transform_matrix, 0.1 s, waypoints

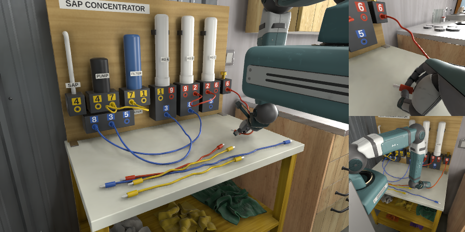R 520 -219 17, 61 24 -75, 31 -95 -5, 2, tips 18 34 107, 18 57 108, 6 45 63. Camera -136 478 404, 82 -48 -32, -51 -86 1
matrix: 0.727 0.308 0.614 0.520 0.204 -0.950 0.236 -0.219 0.656 -0.046 -0.753 0.017; gripper: 0.002; thumb: 0.018 0.034 0.107; index: 0.018 0.057 0.108; middle: 0.006 0.045 0.063

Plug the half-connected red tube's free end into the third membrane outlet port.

matrix: 0.749 0.231 0.621 0.511 0.086 -0.963 0.254 -0.225 0.657 -0.137 -0.742 0.075; gripper: 0.000; thumb: 0.020 0.052 0.097; index: 0.022 0.041 0.098; middle: 0.006 0.044 0.064
